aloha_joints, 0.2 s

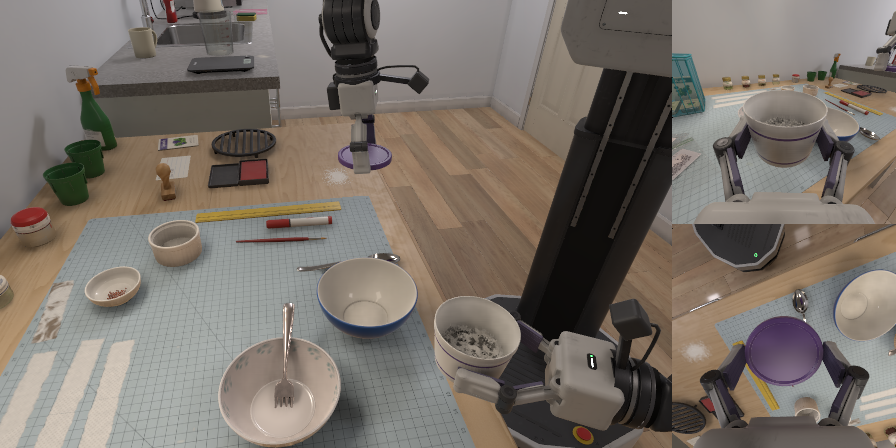R joints 132 28 117 -38 -21 -101, 454 -347 193, -5 12 -99, 89 45 1, 91. L joints 77 -9 41 109 -75 33, 690 -63 147, 26 -97 0, -97 -26 0, 76. Torso joints 785. Camera 1016 3 514, -66 -49 -57, -59 81 -1
[1.349, -0.159, 0.724, 1.896, -1.304, 0.575, 0.79, 2.305, 0.490, 2.036, -0.656, -0.369, -1.769, 0.95, 0.785]

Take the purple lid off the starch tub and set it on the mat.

[1.346, -0.158, 0.715, 1.894, -1.304, 0.581, 0.68, 2.277, 0.612, 2.064, -0.975, -0.384, -1.604, 0.83, 0.784]
